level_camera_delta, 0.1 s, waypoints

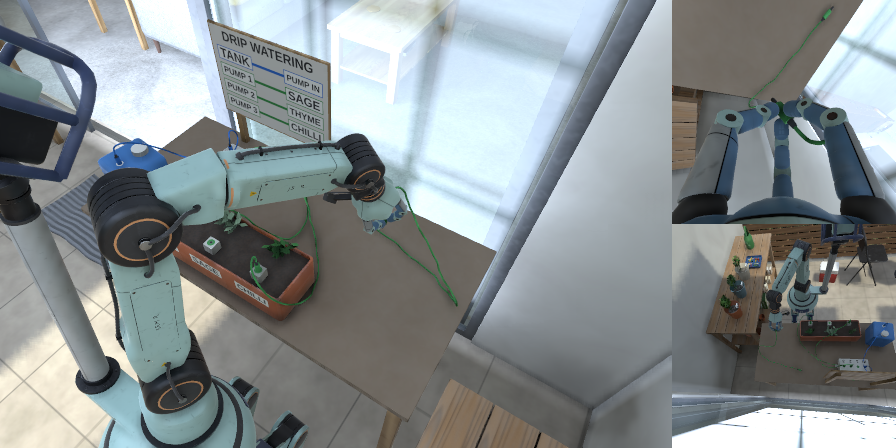R 107 736 626, 28 91 31, 54 -42 73, 10, tips 0 -15 147, 13 1 144, -11 3 144. Base. Camera 1855, 0 77 64, 100 0 0

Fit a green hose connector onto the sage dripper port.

R421524547499471504490t500502499i483498491m515496491 B499499500
